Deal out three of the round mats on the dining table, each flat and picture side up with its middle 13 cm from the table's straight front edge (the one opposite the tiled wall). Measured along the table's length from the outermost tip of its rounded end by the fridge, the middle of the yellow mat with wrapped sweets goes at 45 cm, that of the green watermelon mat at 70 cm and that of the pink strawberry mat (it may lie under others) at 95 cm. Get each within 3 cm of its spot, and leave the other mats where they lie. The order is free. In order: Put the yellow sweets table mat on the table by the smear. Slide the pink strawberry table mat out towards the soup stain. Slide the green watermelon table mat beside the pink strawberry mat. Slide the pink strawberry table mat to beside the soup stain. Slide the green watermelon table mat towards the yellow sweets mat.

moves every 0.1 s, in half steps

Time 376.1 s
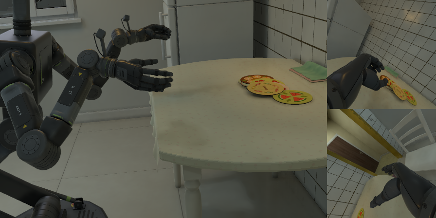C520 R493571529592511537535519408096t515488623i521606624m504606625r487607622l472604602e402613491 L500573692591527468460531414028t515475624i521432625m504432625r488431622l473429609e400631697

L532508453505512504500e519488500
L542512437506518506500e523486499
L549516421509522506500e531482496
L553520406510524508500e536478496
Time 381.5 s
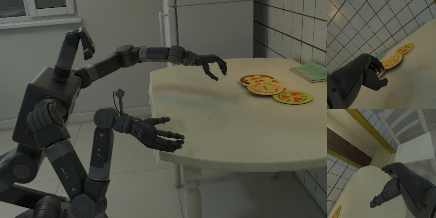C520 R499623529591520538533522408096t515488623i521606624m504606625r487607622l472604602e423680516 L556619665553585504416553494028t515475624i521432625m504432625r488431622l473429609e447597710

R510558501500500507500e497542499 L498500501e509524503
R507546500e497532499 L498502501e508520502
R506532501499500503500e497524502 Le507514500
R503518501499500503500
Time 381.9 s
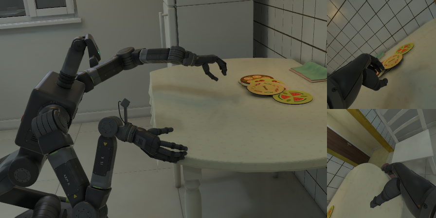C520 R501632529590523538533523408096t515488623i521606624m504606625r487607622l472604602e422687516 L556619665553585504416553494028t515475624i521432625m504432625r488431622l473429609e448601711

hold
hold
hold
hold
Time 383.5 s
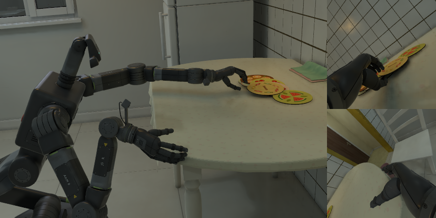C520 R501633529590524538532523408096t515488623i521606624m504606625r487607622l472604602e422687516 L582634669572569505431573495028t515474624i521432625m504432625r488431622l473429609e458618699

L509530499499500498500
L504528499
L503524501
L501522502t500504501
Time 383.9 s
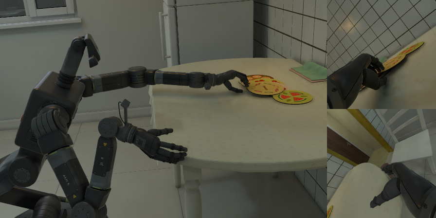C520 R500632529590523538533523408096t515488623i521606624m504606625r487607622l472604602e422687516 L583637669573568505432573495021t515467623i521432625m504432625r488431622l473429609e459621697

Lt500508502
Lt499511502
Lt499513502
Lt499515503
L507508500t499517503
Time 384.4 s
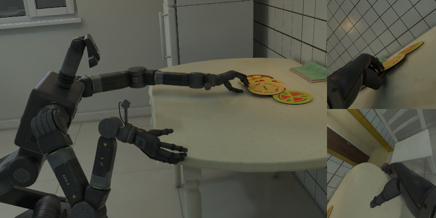C520 R500633529590524538532523408096t515488623i521606624m504606625r487607622l472604602e422687516 L583638669573568505432573495020t515466622i521432625m504432625r488431622l473429609e459622696

L513500498t499519503
L522496497t500519503
L528496496t500519503
L533500495
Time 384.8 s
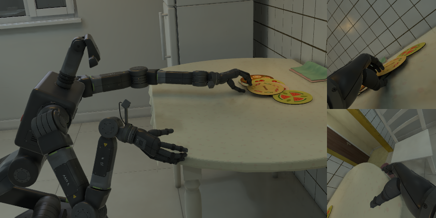C520 R500633529590524538532523408096t515488623i521606624m504606625r487607622l472604602e422687516 L588636668573569505432573495028t514475624i521432625m504432625r488431622l473429609e461621691

L533504495t501515502
L531510496
L531512499
L522510500t502512501
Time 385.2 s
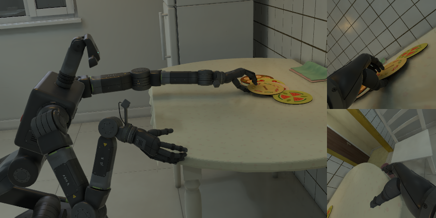C520 R500632529590523537532523408096t515488623i521606624m504606625r487607622l472604602e422687516 L594635667573569505432573495029t514476625i521432625m504432625r488431622l473429609e464620680

Lt502512501
L504508502t502511501
hold
hold
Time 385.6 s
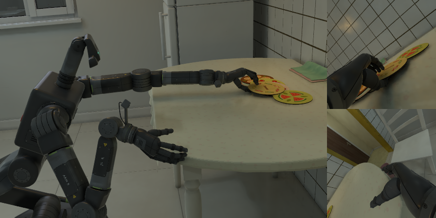C520 R500633529590524538532523408096t515488623i521606624m504606625r487607622l472604602e422687516 L595635667573569505432573495030t515477625i521432625m504432625r488431622l473429609e465620675

Lt500502500i500502500m500502500r500503500l500503500
Lt500495500i500504500m500504500r500505500l500505500
Lt500494499i500504500r500505500l500505500
Lt500496500i500504500m500504500r500505500l500505500
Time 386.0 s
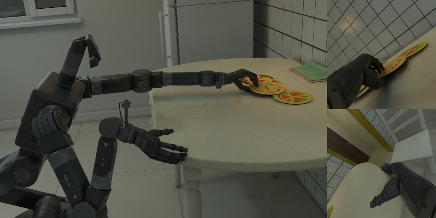C520 R501633529590524538532523408096t515488623i521606624m504606625r487607622l472604602e422687516 L595637667572569505431573495019t516469624i521435625m504435625r488436622l472434609e465620674

Lt500498500i500504500m500504500r500505500l500505500
L494496502t499503500i500504500m500504500r500505500l500505500
Li500505500m500504500r500505500l500505500
Li500505500m500504500r500505500l500505500
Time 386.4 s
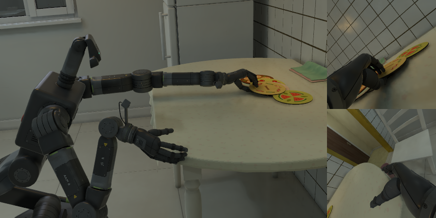C520 R501632529590523538532523408096t515488623i521606624m504606625r487607622l472604602e422687516 L595636667573568505432573495016t515471624i521441625m504440625r488442622l472440609e465620674

Li500505500m500499500r500505500l500505500
Li500505500m500499500r500503500l500505500
Li500505500r500500499l500505500
Li500503500r500502499l500502500
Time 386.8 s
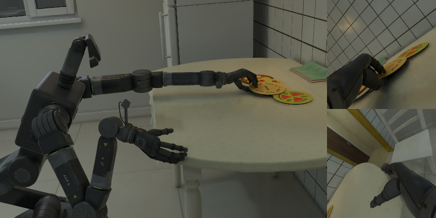C520 R500632529590523538533523408096t515488623i521606624m504606625r487607622l472604602e422687516 L595636667573568505432573495015t515472624i521445626m504439625r487443622l472446609e465620674

Lt501494499i500502498m500501499l501500500
Lt501489498i499505497m500503499
L493500500t501485497i499507497m500504499r500502499l500499500
L493490500499500498500r501503499
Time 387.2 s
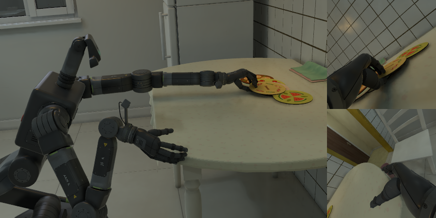C520 R500632529590523538533523408096t515488623i521606624m504606625r487607622l472604602e422687516 L595636667573568505432573495011t515469624i521445625m504441625r487443622l473446609e465620674

L492478503499500496500i500508498r501504498
L492470503499500496500i500509497m500504499r501505498l500501500
L489464502499500496500t501490497i500511496m500504499l500502500
L481454500501500494500i499511496r500502499
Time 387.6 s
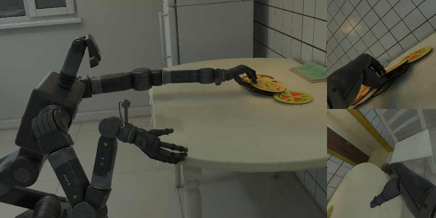C520 R501633529590524538532523408096t515488623i521606624m504606625r487607622l472604602e422687516 L595630667575565505435576495004t515464623i522447625m504445624r488446621l472447609e465619677

L473446503501500494500e488476551
L467448505499500496500e487474554
L469460504t501491498i499507498m500501500l500501500e487478542
L479478501l500502500
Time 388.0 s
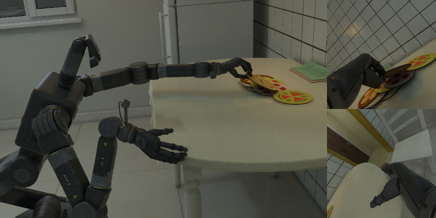C520 R500632529590523538533523408096t515488623i521606624m504606625r487607622l472604602e422687516 L590622668577563506437577495001t515464623i521449625m504446624r488446621l472448609e462614688

L491490501500500500500i499507498m500501500
Lt501491498i500509497m500502500l500502500
Lt501490497
Li499510497m500503500l501502500
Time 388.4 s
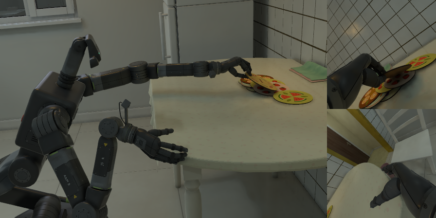C520 R501633529590524538532523408096t515488623i521606624m504606625r487607622l472604602e422687516 L589621668577563506437577495001t515464624i522450625m504447624r488446621l472450609e462614689

L492492503t501489496
L482482505m500503499
L464464511t501488496i500510496
L445446519i500510496r500499501
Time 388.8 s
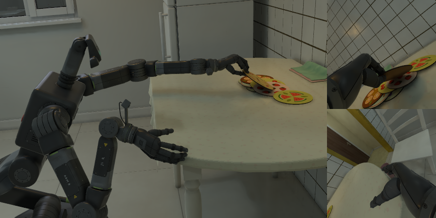C520 R501633529590524538533523408096t515488623i521606624m504606625r487607622l472604602e422687516 L585616669577563506437578495000t515464623i521450625m504448624r488446620l473451609e460612693

L429440527
L416446536e449468583
L407458544r500502499e438474588
L401468553e429482589
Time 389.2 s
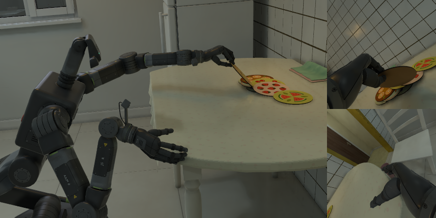C520 R500632529590523538533523408096t515488623i521606624m504606625r487607622l472604602e422687516 L569607676577563506437578495000t515463623i521450625m504447625r488445621l473451609e450606710

L398474559e424490585
L399478565
L400484567
L402486569
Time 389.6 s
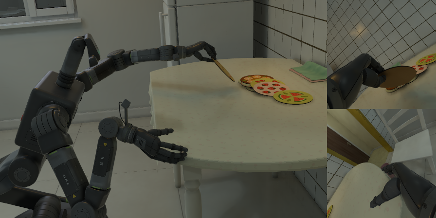C520 R500633529590524538533523408096t515488623i521606624m504606625r487607622l472604602e421687516 L550603689577563506437578495000t515463623i521450625m504447625r487445621l473451609e434605726

L400488567
L400492567
L400496567
L399500568t502489497m501504498
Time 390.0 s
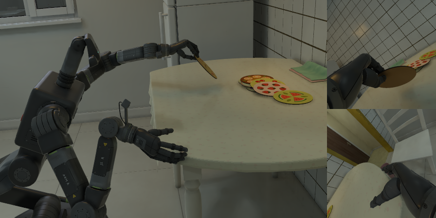C520 R500632530590524538533523408096t515488623i521606624m504606625r487607622l472604602e421687516 L531602702577563506437578495000t515463623i521450625m504447625r487445621l473451609e415609738

L400504567
L399506565
L401512564
L400516563499500503500
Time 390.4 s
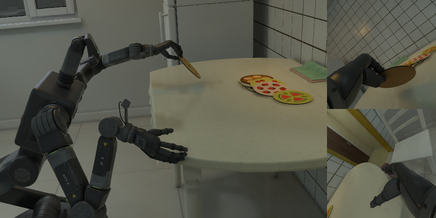C520 R500632530590524538533523408096t515488623i521606624m504606625r487607622l472604602e422687516 L511604715577563506437578495000t515463624i521450625m505448624r488446621l473451609e394615744

L405524559501500504500e396542505
L416532550501502504500e405542500
L432548539500502507500e420538495
Re497498502 L446562528498500508500e434532490
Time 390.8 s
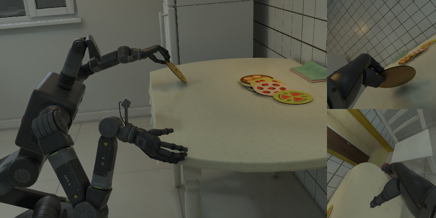C520 R501632530590524538533523408096t515488623i521606624m504606625r487607622l472604602e423688516 L496612724575566505434575495000t515463624i521450625m505448624r488446621l473451609e374623745

L458572520499500510500
L469570511499500510500
L476570506499500510500
L482564502499500510500
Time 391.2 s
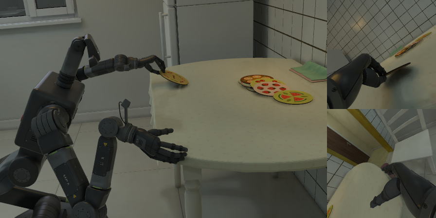C520 R500633530590524538532523408096t515488623i521606624m504606625r487607622l472604602e422687516 L490627727571570505430571494001t515465624i521450625m505449624r488447620l473451609e365627743

L486556500500500507500
L490550499500500507500t501486495i499508497m500502499r500499500
L494536499500500507500
L497520499
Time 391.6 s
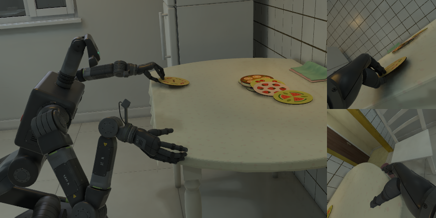C520 R500632530590524538532523408096t515488623i521606624m504606625r487607622l472604602e422687516 L488635727569572505428569495007t515469625i522448626m505446625r488446620l473451609e362628742

hold
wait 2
L499502498t501491498i499505498m500502499
L497502499t500499500i500499500m500501500
Lt500501500m500499500r500499500l500499500
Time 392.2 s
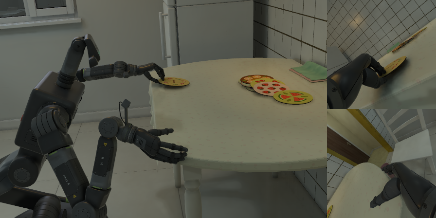C520 R500632530590524538532523408096t515488623i521606624m504606625r487607622l472604602e422687516 L488636727568573505427569495009t515470625i522447626m505446625r488446620l473451609e361628742

L497498499t500501500i500499500m500498500r500498500l500498500
L496498498t500501500i500499500m500497500r500497500l500497500
L493498497500500500500t500502500i500498500m500497500r500496500l500496500
L481498496t500508499i500488499m500491500r500491501l500490500
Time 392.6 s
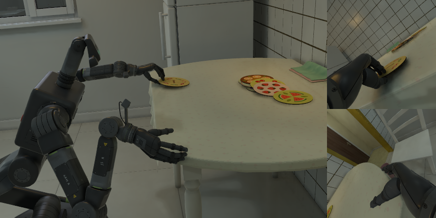C520 R501632530590524538532523408096t515488623i521606624m504606625r487607622l472604602e422687516 L487636727568573505427568495013t515471625i522444627m505443625r488443620l473449609e361628741

L466492496t500511499i500483499m500489500r500490501l500484500e469512489
L450474497t500512499i499485498r500491501l500485500e457512482
L449454495t500510499i499495499l500492500e459502484
L479434485t500503500l500494500
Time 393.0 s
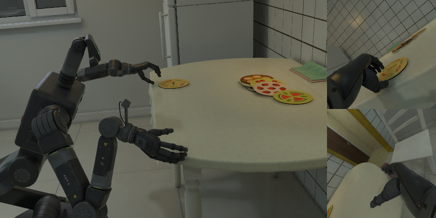C520 R501632530590524538533523408096t515488623i521606624m504606625r487607622l472604602e423687516 L479632726568573505427568494036t515482624i521429625m505432625r488432622l473432609e353629739

L517430475501500504500t500496500i500503500r500499500
L561448458500502507500t500493501
L589470447500502507500t500493500m499500500
L602486441500502507500t500496500
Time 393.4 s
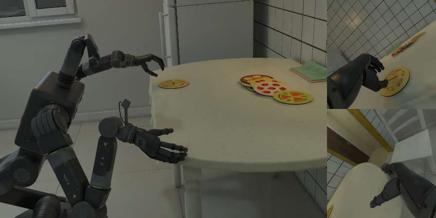C520 R501633530590524537532523408096t515488623i521606624m504606625r487607622l472604602e422687516 L488623719565576504424565495030t515477624i521432625m504432625r488431622l473429609e368624743

L603490438500500507500t500498500
L601490439500500507500
L601492439500500507500
L603494438500500507500e627464482
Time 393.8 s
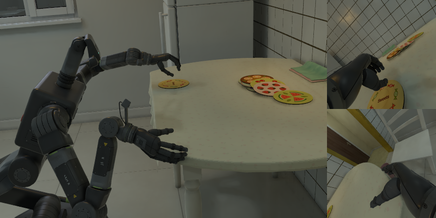C520 R501632530590524537532523408096t515488623i521606624m504606625r487607622l472604602e422687516 L509622708561579503421561495028t515475624i521432625m504432625r488431622l473429609e394617744

L603496438500500507500e628466469
L603496438500500507500e623468461
Re500502500 L602500441500502507500e615472454
L604500440502502506500
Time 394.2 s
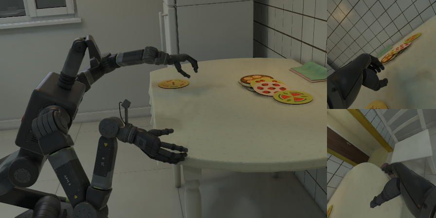C520 R501633530590524538532523408096t515488623i521606624m504606625r487607622l472604602e423688516 L529622696556583502417556495028t515475624i521432625m504432625r488431622l473429609e417610738

L601502439502502506500
L601510439500500507500
L602514441500500507500e597488422
L602516441500500507500e594490413
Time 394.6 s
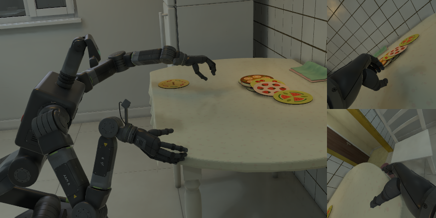C520 R501633529590524537532523408096t515488623i521606624m504606625r487607622l472604602e422687516 L549624684551586502414551496028t515475624i521432625m504432625r488431622l473429609e437607724

L601518442500500507500e588494405
L594518446499500506500e582504402
L585520452501502504500e572508401
L567518464499502503500
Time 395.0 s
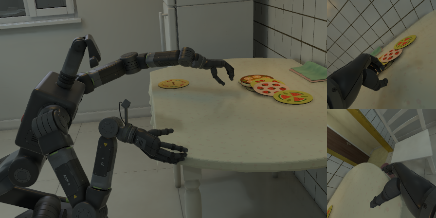C520 R501633529590524537532523408096t515488623i521606624m504606625r487607622l472604602e423687516 L568629673546589501411546496028t515475624i521432625m504432625r488431622l473429609e453606706

L546510475501500502500
L522502490
hold
L499498503499500498500
